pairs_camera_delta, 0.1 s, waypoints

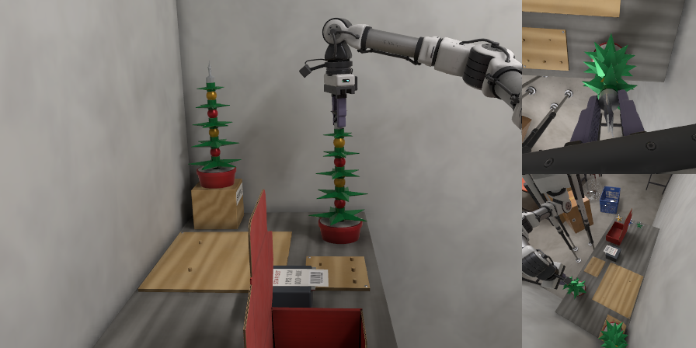R 202 -135 1361, 5 97 23, -17 -22 96, 25. Base. Camera 512, -4 -97 -24

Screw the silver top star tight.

position x=+0 y=+1 z=+0 rotation rx=+0.9 ry=+20.4 rz=+5.0 grip=-11 | base forward=+0 left=+0 turn_left=+0.0
